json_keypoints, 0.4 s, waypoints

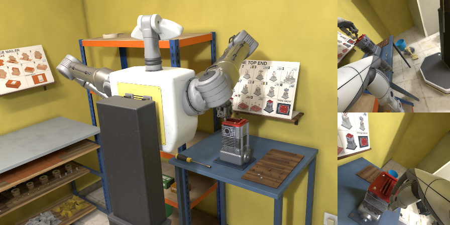R 557 -6 250, 12 -3 -99, 0 -100 3, 0, tips 18 40 123, 20 59 125, 7 48 68, -11 47 61. L 311 360 117, 0 0 -100, -30 95 0, 74, tips 9 10 133, 16 -112 134, 6 -47 81, -11 -43 72. Base. Camera -827 -788 817, 73 61 -31, 62 -78 -8
{"right": {"points": [543.4, -2.4, 369.2, 557.5, 3.8, 249.8, 557.4, -16.2, 250.4], "thumb": [17.9, 40.2, 122.6], "index": [19.9, 59.4, 124.6], "middle": [7.2, 48.0, 68.4], "ring": [-10.7, 46.7, 61.1]}, "left": {"points": [310.9, 359.2, 236.8, 296.9, 404.2, 116.9, 325.0, 314.9, 116.6], "thumb": [8.7, 10.2, 133.0], "index": [16.4, -112.5, 134.2], "middle": [6.2, -46.8, 80.7], "ring": [-10.7, -43.4, 71.9]}, "base": [0.0, 0.0, 0.000]}

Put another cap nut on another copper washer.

{"right": {"points": [543.5, -1.0, 369.1, 557.7, 5.2, 249.7, 558.4, -14.8, 250.4], "thumb": [20.9, 51.2, 117.6], "index": [21.3, 49.1, 119.3], "middle": [7.2, 49.0, 67.4], "ring": [-10.7, 46.7, 60.0]}, "left": {"points": [311.1, 359.5, 236.7, 297.1, 404.7, 116.8, 325.3, 315.1, 116.5], "thumb": [8.8, 10.4, 133.3], "index": [16.6, -112.6, 134.2], "ring": [-10.7, -43.4, 71.8]}}
